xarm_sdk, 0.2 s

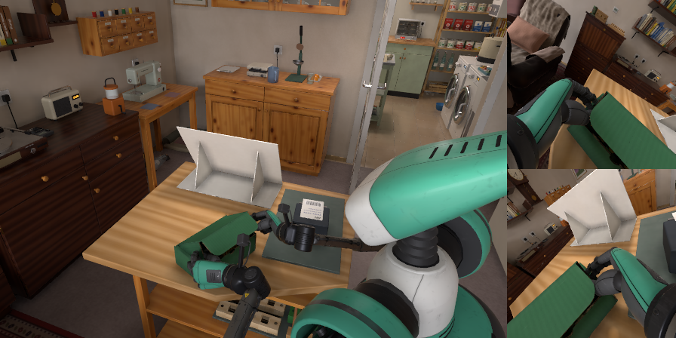R 548 -78 95, 74 52 -43, 58 -82 1, 5, tips 16 40 124, 24 61 127, 7 59 128, -10 43 56, -22 42 51. L 534 110 98, 77 -47 -42, -52 -85 0, 4, tips 17 -41 124, 26 -63 128, 7 -58 127, -10 -43 56, -22 -42 50. Base. Camera -40 539 791, 59 -64 -49, -72 -69 3
right.set_servo_cartesian([547.6, -77.7, 95.4, 178.8, -64.7, 36.1])
right.set_gripper_position(44)
right.move_thumb(16.2, 40.1, 124.2)
right.move_index(23.7, 61.5, 127.3)
right.move_middle(7.4, 58.7, 127.9)
right.move_ring(-9.8, 42.8, 56.1)
right.move_little(-22.1, 41.7, 50.6)
left.set_servo_cartesian([533.6, 110.4, 98.1, -179.7, -65.3, -31.9])
left.set_gripper_position(37)
left.move_thumb(17.0, -41.4, 124.4)
left.move_index(25.9, -62.9, 127.6)
left.move_middle(7.2, -58.3, 126.5)
left.move_ring(-10.1, -43.5, 55.6)
left.move_little(-22.1, -41.9, 50.4)
base.move(0.0, 0.0, 0.0)

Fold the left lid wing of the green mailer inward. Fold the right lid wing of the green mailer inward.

right.set_servo_cartesian([547.4, -74.4, 88.2, 180.8, -63.9, 37.4])
right.set_gripper_position(0)
right.move_thumb(18.6, 62.6, 114.1)
right.move_index(21.7, 43.8, 121.3)
right.move_middle(5.4, 42.7, 119.9)
right.move_ring(-9.9, 42.2, 55.8)
right.move_little(-21.8, 41.7, 50.5)
left.set_servo_cartesian([533.7, 107.0, 91.0, -180.8, -64.5, -32.5])
left.set_gripper_position(0)
left.move_thumb(19.0, -64.4, 113.4)
left.move_index(20.9, -43.9, 120.6)
left.move_middle(5.8, -45.5, 120.6)
left.move_ring(-10.3, -43.7, 55.4)
left.move_little(-21.7, -41.9, 50.3)
base.move(0.1, 0.0, 0.0)
